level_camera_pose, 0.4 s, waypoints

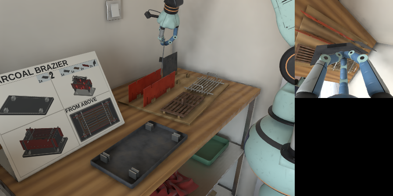R 75 264 1140, -14 93 35, 57 -21 79, 0, tips 0 -5 146, 5 4 146, -9 5 146. Base. Camera 525, 0 43 90, 100 -1 0
R519566535486593535557479579000t500500500i500500500m500500500 B500500500

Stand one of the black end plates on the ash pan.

R514562498477593528520476595029t500524483i472483475m529484476
